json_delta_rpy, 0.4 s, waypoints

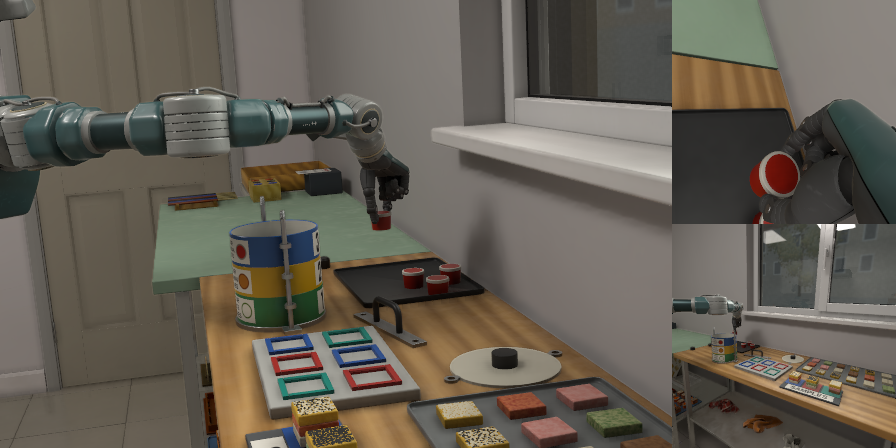R 557 -519 980, 0 0 -100, 98 21 0, 22, tips 15 22 124, 15 73 125, 6 43 69, -10 41 61, -21 40 55. Base. Camera -713 -1540 1272, 73 66 -18, 66 -75 -7

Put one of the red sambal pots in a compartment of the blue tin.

{"arm": {"position": {"x": -137.3, "y": -8.5, "z": 65.3}, "rotation": {"roll": 0.0, "pitch": 0.0, "yaw": -0.1}, "grip": 0.08, "thumb": {"thumb_x": 0.1, "thumb_y": 3.7, "thumb_z": -0.5}, "index": {"index_x": 0.4, "index_y": -4.2, "index_z": -0.6}, "middle": {"middle_x": 0.0, "middle_y": 0.0, "middle_z": -0.1}, "ring": {"ring_x": -0.1, "ring_y": 0.2, "ring_z": -0.1}, "little": {"little_x": 0.8, "little_y": 0.0, "little_z": 0.6}}, "base": {"forward": -0.1, "left": 0.0, "turn_left": 0.0}}
